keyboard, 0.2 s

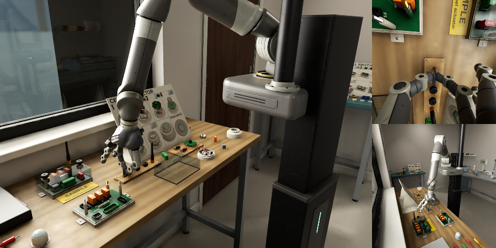R -219 504 953, -12 99 9, -79 -15 60, 1, tips 0 -14 175, 30 102 173, 0 11 178, -30 107 171. Base. Camera 550, 0 32 95, 100 -1 0

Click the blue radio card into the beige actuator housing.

> x1 index 0 -1 0
